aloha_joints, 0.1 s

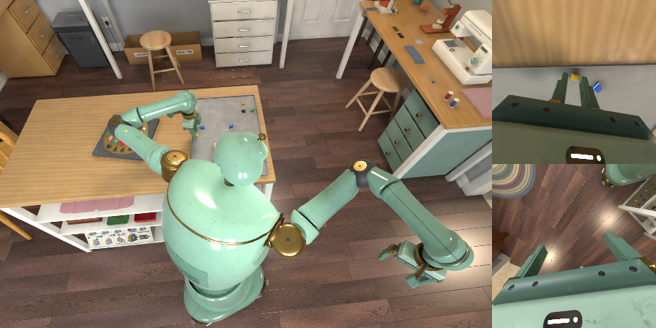R joints 129 13 62 108 15 132 3, 258 -565 193, 0 0 -100, 0 100 0, 110. L joints 93 93 -64 130 137 -119 13, 394 403 41, 1 -1 -100, 90 44 1, 23. Torso joints 146. Base. Camera -139 -261 1009, 45 30 -84, 56 -83 0
[1.618, 1.629, -1.119, 2.271, 2.391, -2.068, 0.233, 0.21, 2.250, 0.221, 1.084, 1.889, 0.264, 2.298, 0.047, 1.00, 0.146, 0.000, 0.000, 0.000]

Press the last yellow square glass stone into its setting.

[1.612, 1.623, -1.127, 2.280, 2.367, -2.044, 0.187, 0.21, 2.250, 0.221, 1.084, 1.888, 0.264, 2.298, 0.047, 1.00, 0.146, 0.000, 0.000, 0.000]
